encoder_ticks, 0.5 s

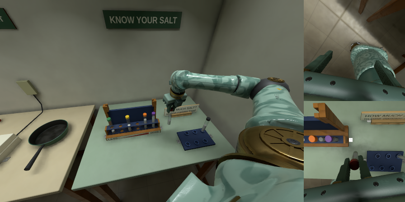R joints 78 83 -74 121 109 -99 83, 404 -406 1027, 19 -5 -98, -24 -97 0, 22. L joints -11 9 -7 119 51 -126 55, 278 239 761, 0 0 -100, 0 -100 0, 110. Torso joints 367. Base. Head -38 37. Camera 125 -53 1418, 63 -49 -60, -61 -79 0
2939,2997,1201,3426,3292,916,2988,22,1921,2153,1971,3402,2633,613,2674,110,367,0,0,2048,1620,2467

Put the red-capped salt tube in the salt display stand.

2988,2731,1181,3343,3301,798,3206,18,1921,2153,1972,3402,2634,614,2674,110,367,0,0,2048,1621,2468
